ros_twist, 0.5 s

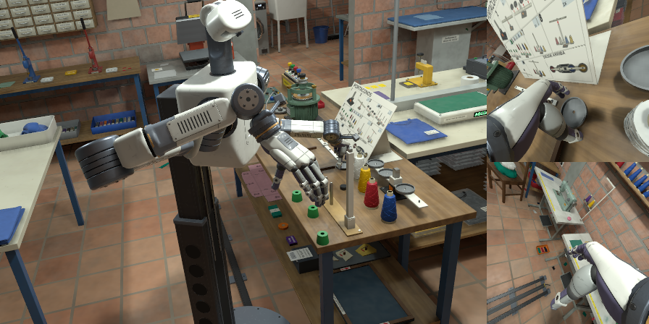R 359 -420 475, 0 -1 -100, 96 -29 0, 96, tips 15 -12 123, 21 106 124, 4 106 125, -13 107 122, -28 104 102. L 339 616 26, 0 0 -100, -25 -97 0, 84, tips 15 2 124, 24 -97 126, 6 -96 125, -10 -40 66, -21 -39 60. Base. Camera 549 -1262 976, -31 84 -44, 95 30 -10

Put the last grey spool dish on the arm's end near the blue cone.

right_twist: {linear: {x: 0.000, y: 0.000, z: 0.000}, angular: {x: 0.00, y: 0.00, z: 0.00}}
right_gripper: {position: 0.096}
right_thumb: {thumb_x: 0.000, thumb_y: 0.000, thumb_z: 0.000}
right_index: {index_x: 0.000, index_y: 0.000, index_z: 0.000}
right_middle: {middle_x: 0.000, middle_y: 0.000, middle_z: 0.000}
right_ring: {ring_x: 0.000, ring_y: 0.000, ring_z: 0.000}
right_little: {little_x: 0.000, little_y: 0.000, little_z: 0.000}
left_twist: {linear: {x: 0.000, y: 0.000, z: -0.010}, angular: {x: 0.00, y: 0.00, z: 0.00}}
left_gripper: {position: 0.074}
left_thumb: {thumb_x: 0.000, thumb_y: -0.010, thumb_z: 0.000}
left_index: {index_x: 0.000, index_y: 0.008, index_z: 0.000}
left_middle: {middle_x: 0.000, middle_y: 0.010, middle_z: 0.000}
left_ring: {ring_x: 0.000, ring_y: 0.000, ring_z: 0.000}
left_little: {little_x: 0.000, little_y: 0.000, little_z: 0.000}
cmd_vel: {linear: {x: 0.000, y: 0.000}, angular: {z: 0.000}}
